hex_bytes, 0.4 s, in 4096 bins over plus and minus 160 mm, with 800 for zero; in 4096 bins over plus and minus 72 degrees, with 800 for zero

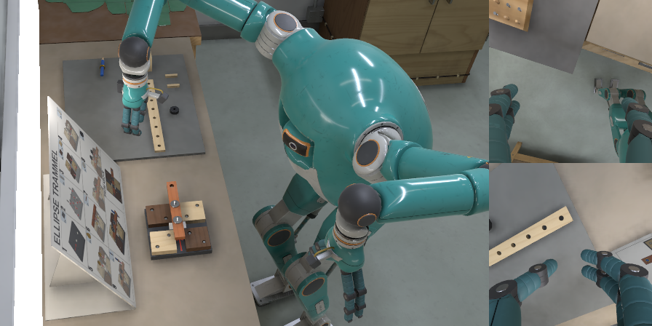R -161 1246 1275, 1 100 1, -23 1 -97, 30, tips 0 -25 145, 12 21 146, -12 22 147. L 274 1101 729, 0 100 0, -46 0 89, 126, tips 0 75 145, 12 -74 147, -12 -74 147. Base. Camera 1339, 7 73 68, 100 -9 0

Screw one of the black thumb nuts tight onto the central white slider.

66F6208727FC801692C5780080280E80082780680081A80A800800800800800800000800800800800800800800800800800800800
